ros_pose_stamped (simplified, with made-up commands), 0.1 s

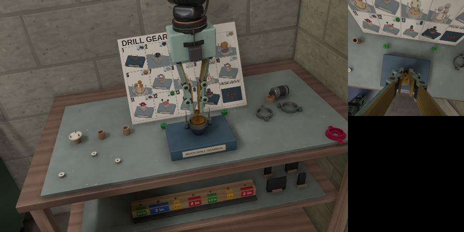R 607 -491 137, 0 0 -100, 0 -100 0, 15. Camera -162 -364 637, 82 -6 -56, -15 -98 -11
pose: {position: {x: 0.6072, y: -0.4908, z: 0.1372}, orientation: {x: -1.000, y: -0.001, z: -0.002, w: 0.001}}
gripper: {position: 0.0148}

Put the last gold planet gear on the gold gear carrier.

pose: {position: {x: 0.6072, y: -0.4908, z: 0.1342}, orientation: {x: -1.000, y: -0.001, z: -0.002, w: 0.002}}
gripper: {position: 0.0083}
